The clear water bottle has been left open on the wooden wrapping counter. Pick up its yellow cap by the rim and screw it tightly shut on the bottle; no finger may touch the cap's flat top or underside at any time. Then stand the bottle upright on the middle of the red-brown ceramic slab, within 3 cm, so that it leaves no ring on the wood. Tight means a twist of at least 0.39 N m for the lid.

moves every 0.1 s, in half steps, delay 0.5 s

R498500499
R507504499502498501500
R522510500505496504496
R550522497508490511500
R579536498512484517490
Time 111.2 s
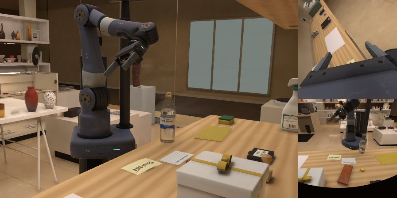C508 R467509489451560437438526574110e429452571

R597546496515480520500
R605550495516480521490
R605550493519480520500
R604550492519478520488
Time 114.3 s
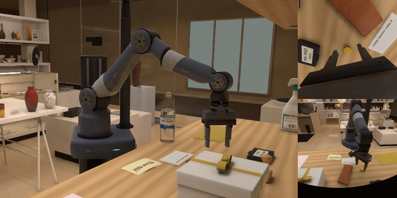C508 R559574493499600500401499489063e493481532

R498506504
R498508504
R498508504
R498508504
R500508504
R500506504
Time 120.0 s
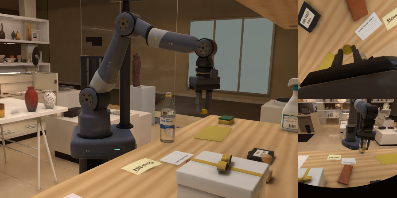C508 R547543511500600500412500452030e474462547

R432476567502468501500
R446502552500474500500
R464522534500484500500
R482528518502492501500
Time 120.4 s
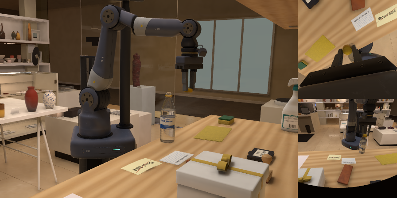C508 R534526524500600499428500431030e457455557

R493522505
hold
R498502499
hold
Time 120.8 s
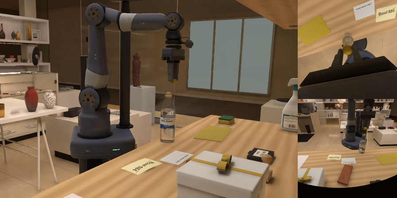C508 R521521538500600499446500416030e441452564

hold
R498502499
R499504497
R499506497
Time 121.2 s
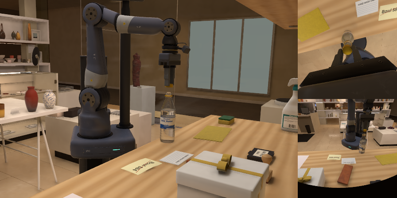C508 R518525540500600500449500414030e439452565

R499508497
R499508497
R496506498
R496506498
R498506499
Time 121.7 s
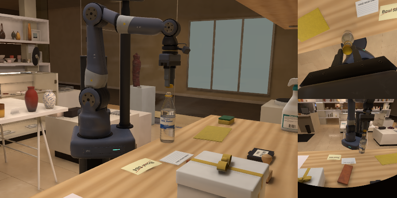C508 R518526540500600500449500414030e439452565

R498508499
R498508499
R496508500
R495508502
